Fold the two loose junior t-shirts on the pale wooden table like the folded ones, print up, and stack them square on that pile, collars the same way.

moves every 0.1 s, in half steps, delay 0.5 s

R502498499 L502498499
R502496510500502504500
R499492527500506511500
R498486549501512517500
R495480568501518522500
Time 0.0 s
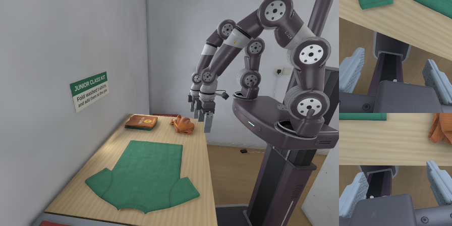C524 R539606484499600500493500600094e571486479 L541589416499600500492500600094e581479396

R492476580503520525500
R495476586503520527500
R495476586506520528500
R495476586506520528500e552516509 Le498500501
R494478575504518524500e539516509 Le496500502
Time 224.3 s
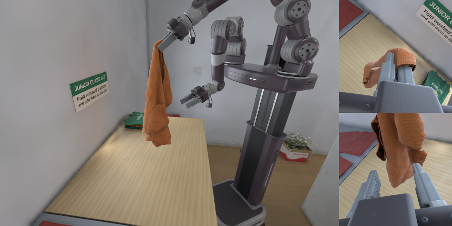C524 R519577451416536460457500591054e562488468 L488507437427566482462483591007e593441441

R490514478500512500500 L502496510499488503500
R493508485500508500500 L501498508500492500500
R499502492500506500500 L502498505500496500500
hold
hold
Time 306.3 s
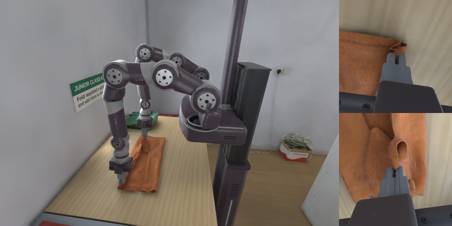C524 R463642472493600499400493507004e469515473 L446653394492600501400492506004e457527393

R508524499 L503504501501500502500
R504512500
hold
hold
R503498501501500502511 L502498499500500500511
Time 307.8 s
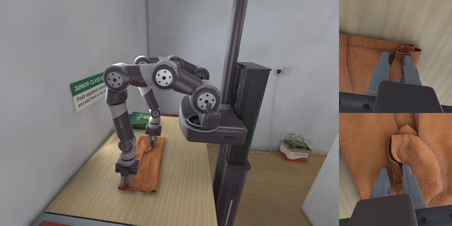C524 R474655471490599499401490507023e466530469 L452656394490599501401490506022e457530393

R520480500 L520480500
R513476501 L515476500
R511474500 L509472500
R509474500 L506472499
R506474499 L506472499
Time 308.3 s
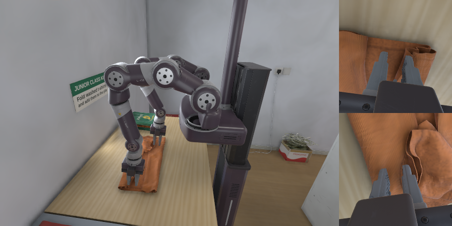C524 R482653470490599499401490507025e467531467 L459655393490599501401490506025e458529393

R504472500500500500503 L506472499500500500503
R504472500 L504472500
R504472500 L504472500
R503472501 L503470501
R504472500 L503470501500500500504
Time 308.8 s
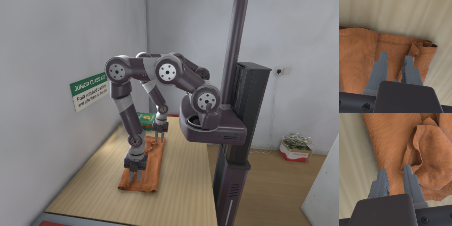C524 R484647470490599499401490507026e469525466 L462648393490599501401490506025e459523393

R504472500 L503472501
R502472499 L503472501
R502478499 L503478501
R503484501 L503484501
hold
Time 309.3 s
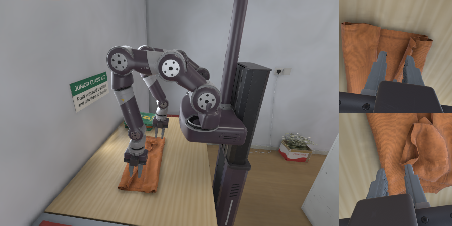C524 R485640470490599499401490507029e471517466 L463641393490599501401490506029e462516393

R500496500e508494503 L502496499e498500501
hold
hold
R497496508500498500500 L500496511500508500500
R490494518502494499503 L501494522500516500500
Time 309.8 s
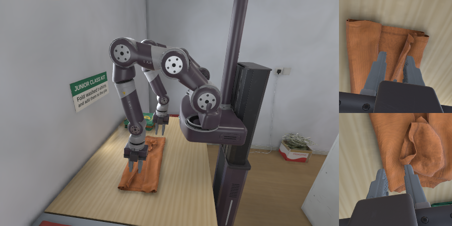C524 R485634470490599499401490507029e474510467 L463635393490599501401490506029e465509393

R482490528502490499500 L500490535497526499500
R477488532501488497500 L500488544497534497503
R474488536503488497500 L501488550498536496500
R474490536504488498500 L501490550499536498500
R475490533504486498500 L500490548499536498500
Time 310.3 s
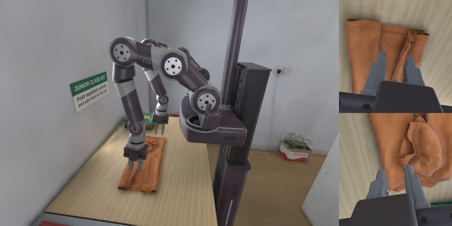C524 R484633471490600499401490506030e475509468 L463635394490600501401490510029e465509393

R477488532501486497500 L500490548499536498500
R477488532501488497500 L502490549499536498500
R475490533502488499500 L505492550499536498500
R477492532502488499500 L505492550499536498500
R479492531502486499503 L503492551499536498500
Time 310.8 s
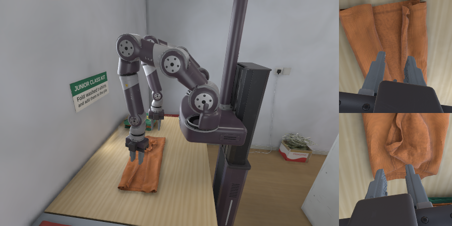C524 R478631480492600500400492494032e475505479 L462632407492600501409493540032e467506404

R481494531501486497500 L503494551499536498500
R480494529501488497500 L505494550499536498503
R480494529502488499500 L506494552499536498500
R480496529502488499500 L507496554499536498500
R483496530501488497500 L508496556498536501500
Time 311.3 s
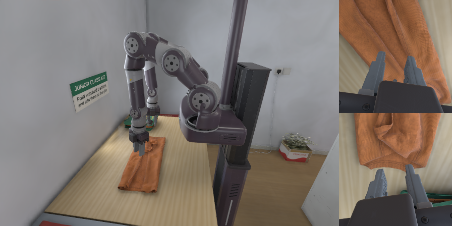C524 R471628489495600500402495482032e477502488 L463630420495600502427495568032e472504415

R483496530501486497500 L509496555498536501500
R484498527500486500500 L509498555500536500500
R484498527500488500500 L509500555499536498500
R484498527500488500500 L509500555499536498500
R484498527500486500503 L512500556500536500500
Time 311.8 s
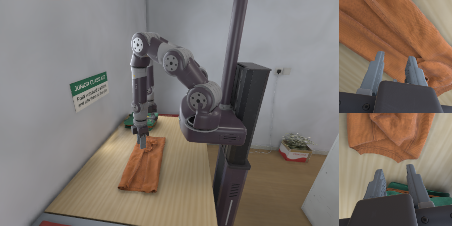C524 R466627497497600500405497470035e478501495 L464629435497600502454497589035e476504425

R486500526500486500500 L512500556500536500500
R487500525501488497500 L512498556500536500503
R487500524502488499500 L515498557499536498500
R487500524500488500500 L515500557499536498500
R487500525500486500500 L516500559502536499500
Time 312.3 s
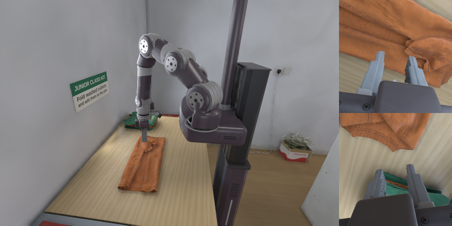C524 R461627505498600500409498458036e478502500 L466629450498600501486499599035e482505434

R489502525500486500500 L516502561502536499500
R488502523500488500500 L516500561500534500500
R488502523500488500500 L517500558500536500500
R490502522502486499500 L518500560500536500500
R490504522502488499503 L519502562502536499500
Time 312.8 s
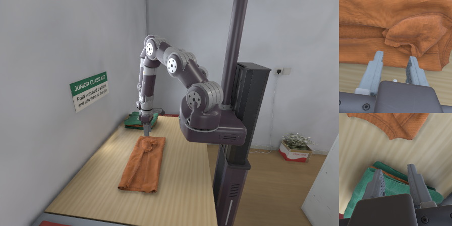C524 R457628513499600500415499448038e478504505 L470629466499600500520500598038e488508443

R490504522500488500500 L521502561502536499500
R492504521500488500500 L520502559500534500500
R494504516500490500500 L516500550500528500500
R498502510500492500500 L512502536502520499500
R497500503 L506500517502510499500
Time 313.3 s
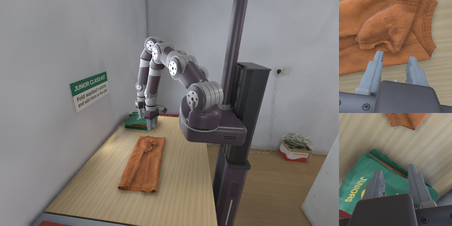C524 R453629519500600500422500437038e477507509 L474630483499600500551501586038e493513450

L503498503
hold
R504498498
hold
hold
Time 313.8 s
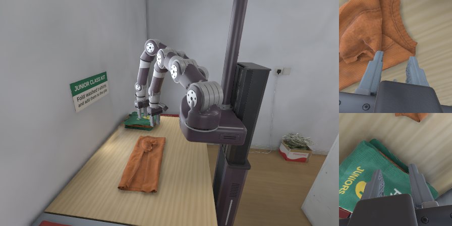C524 R451630524500600500428500430041e477509512 L478631496500600500572500570038e498520456

hold
R502496495 L502498495
hold
hold
hold
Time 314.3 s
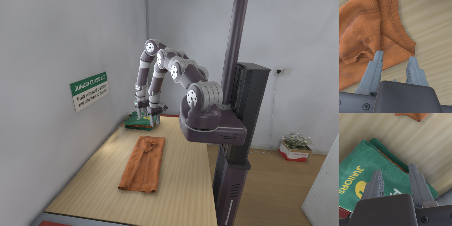C524 R451630525500600500428500430041e477510513 L478630497500600500572500570038e498520456

hold
B497497506
L501498497 B492491517
B486484530
B480478541
B475472551
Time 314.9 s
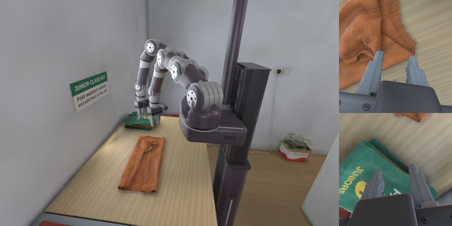C524 R451630524500600500428500431041e477509512 L478630496500600500572500570038e498520456

B472467560
B469462568
B466459574
B465457577
B465457578
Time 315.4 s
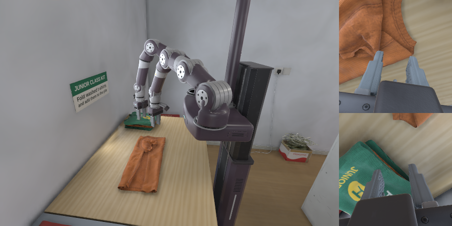C524 R450630520500600500435500424041e477509512 L480630495500600500564500576038e503520457

B465457578
B466459574
B467462570
B471466564
B474470556
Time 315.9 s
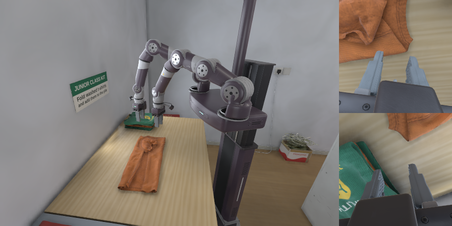C524 R449630511500600500458500409041e478509510 L484630495500600500542500591038e516520464

B478475546
B483481534
B489487523
B495494511
hold
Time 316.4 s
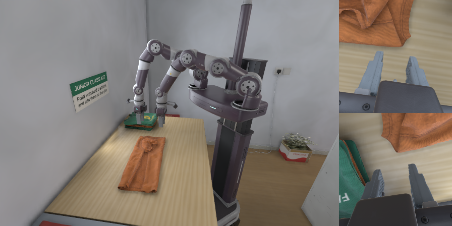C524 R451630502500600500483500402041e479510507 L489630495500600500517500599038e528520473

hold
hold
hold
hold
hold
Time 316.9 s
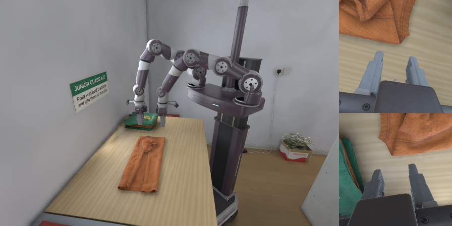C524 R452630499500600500492500400041e479509507 L491630496500600500508500600038e532520479

hold
hold
R502506499 L504506498
R502518499498500501500 L504518498498500501500
R501530497496500502500 L502530499496500502500
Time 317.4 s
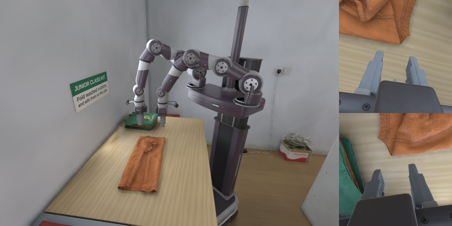C524 R452630499500600500492500400041e479509507 L491630496500600500508500600038e532520479

R500536496496500500500 L502536499496500500500
R500540496496500500500 L503540497496500500500
R501540497496500502500 L503540497496500502500
R503534497496500502500 L503534497496500502500
R501526497496500502500 L504526498
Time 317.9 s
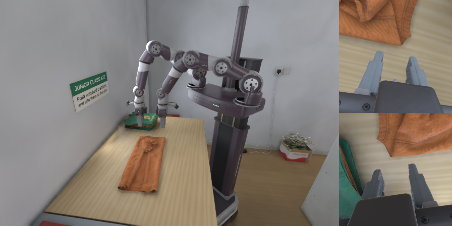C524 R452633499500600499492499400041e478511507 L491633495500600499508501600038e532522479

R501524497496500502500e510532508 L504524498498500501500e496514502
R502528499496500502500 L502530499498500501500
R506536499 L505538498
R506542499498500501500 L504540498498500501500
R504542498 L501540497496500502500
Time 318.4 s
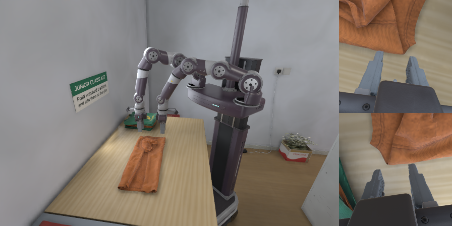C524 R451644498500600496492496400041e475520507 L491643495500600495508505600038e530531481

R504534498496500502500 L502534499
R502524499e546550519 L504526498e501520502
R504512500e535534515 L504514498
R505502502500500500497
R502500499500500500500 L502500499
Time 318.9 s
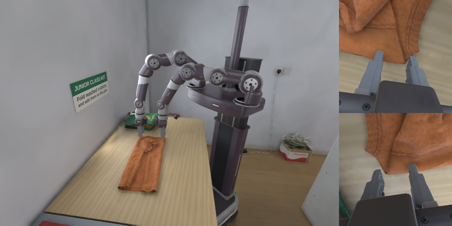C524 R451653497500600494492494401041e476530508 L491653495500600493508507599038e528539482

hold
hold
hold
hold
R504500500500500500503 L503500501
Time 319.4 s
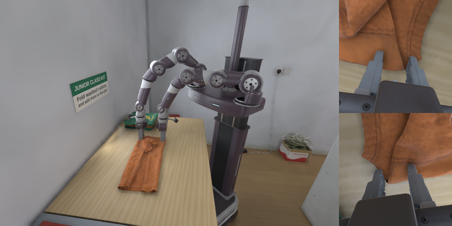C524 R451658497499600492492492401038e483539510 L491658495499600492508508599038e528545483

L503502501
R502502499500500500497 L502504499
R502504499 L502504499
R502504499 L504504498
R502502499
R501502497 L503502497
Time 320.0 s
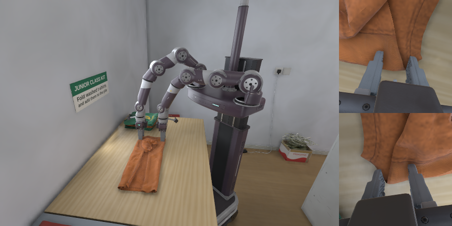C524 R451658497499600492492492401041e483540510 L491658495499600492508508599038e528545483

R502502495500500500497 L502504495500500500496
R501502493 L503504492
R501502493500500500494 L502502490497500499495
R503502492 L502502490
R503502492500500500495 L502502490500500500494
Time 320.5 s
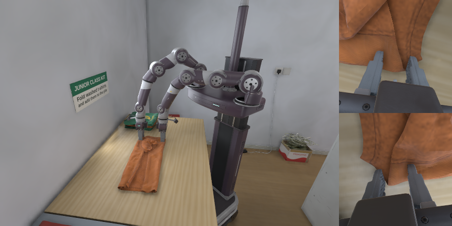C524 R451660497500600492492492401038e482541510 L491659495499600493508507599038e528546483

R503502492 L504504489
R501502493500500500494 L504502489500500500494
R503502492 L504502489
R502502490501500502491 L502502490499500498491
R503502492500500500491 L503502492499500498491
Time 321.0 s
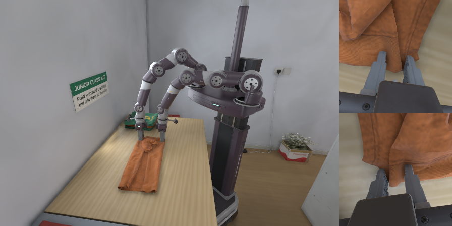C524 R451660496500600492492492401029e482541509 L490659493499600492508508599029e528546482

R503502497500500500495 L504504494500500500495
R502502499500500500495 L505504496498500501495
L505504498498500501495
hold
hold
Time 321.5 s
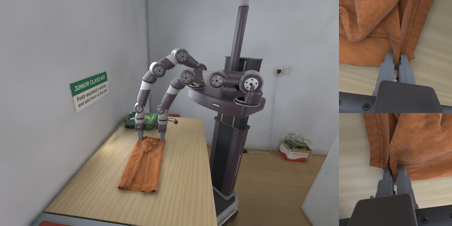C524 R451660494499600492492492401009e483541508 L490659491499600493508507599010e527546480

L504504498
hold
hold
L504504498501500497490
hold
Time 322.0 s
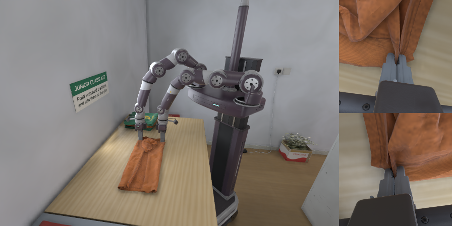C524 R451660493499600492493492401006e483541508 L490659491499600492508508599005e527545480

L504504498500500500500
hold
hold
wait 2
R503490497 L505492496
R502476495 L504478494
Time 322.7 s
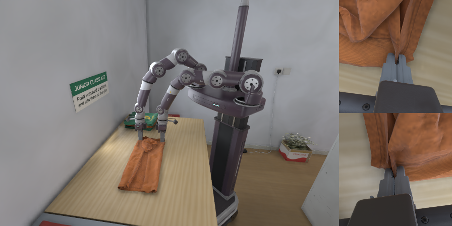C524 R451660493499600492492492401006e483541508 L490659491499600492508508599004e527546480

R500458491502502499500 L503460492
R503444488 L503446488502500499500
R502438484503500501500 L503440483
R502438479504500500500 L502440479504500498500
R500440476506500499500 L498442477504500498500
R499444474 L499444474504500498500
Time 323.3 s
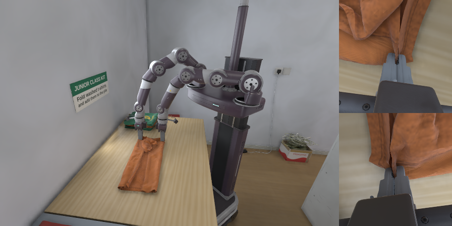C524 R451657493499600492492492401006e483539508 L490656490499600492508508599004e527543480

R498446472504498498500 L500446471504500500500
R499446468506498499500 L499446470504500500500
R500450465506500499500 L500448465504500500500
R499454463 L499452463504500498500
R499462468504500498500 L499462468504500498500
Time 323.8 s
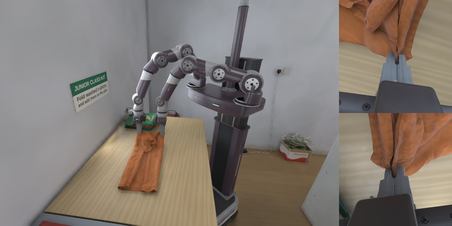C524 R451641487499600495491495400006e486526504 L490641485500600495508505600004e528529476

R500472476 L500474476
R501486488 L501486488
L503494497
hold
hold
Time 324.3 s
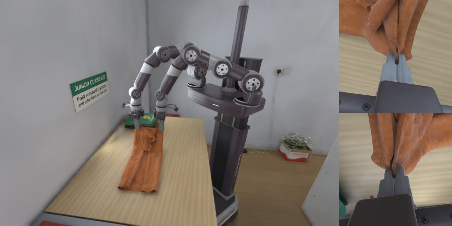C524 R450628479500600499492499400006e490518500 L489628476500600499508501600004e529516468

hold
B503503500
B509511500
B517522500
B525533500
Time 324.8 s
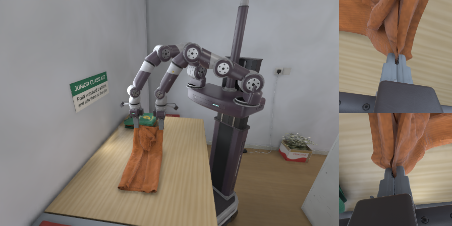C524 R450625476500600500492500400006e491517498 L489625474500600500508500600004e530513465

R502498490503500501500 B532541501
B537546501
B539549501
B538548501
B535545501
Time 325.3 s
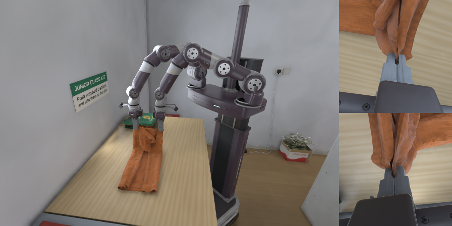C524 R449625469500600499492499400006e490517492 L489625467500600499508501600004e530513459

B530538500
B523530500
B515520501
B507509501
hold
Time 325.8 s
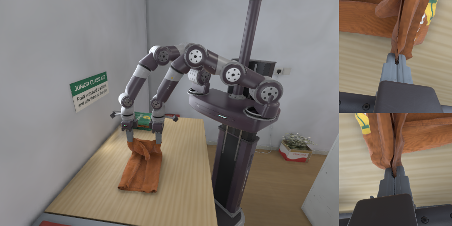C524 R448626436500600501492501400006e489517461 L487626433500600500507500600004e528513428

R501498506
hold
hold
hold
hold
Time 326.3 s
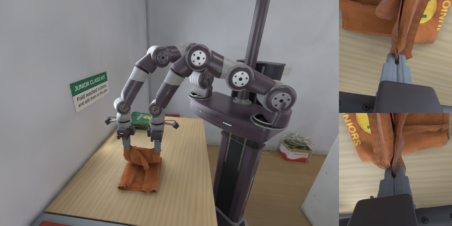C524 R448625420500600501492501400006e489516443 L487625418500600500507500600004e528513411

hold
hold
hold
hold
R501500488 L501500488
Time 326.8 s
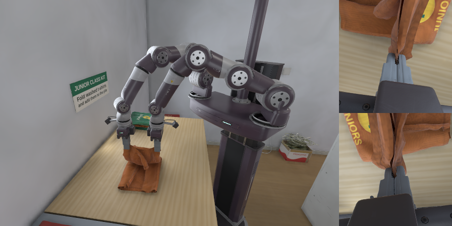C524 R447625421500600501492501400006e488517443 L487626419500600500507500600004e528513411

R501504478 L501504478
R499510470 L500510467503500501500
R498514461 L499514459
R498518457 L499518454
R499520459501500502500 L499520454502502499500
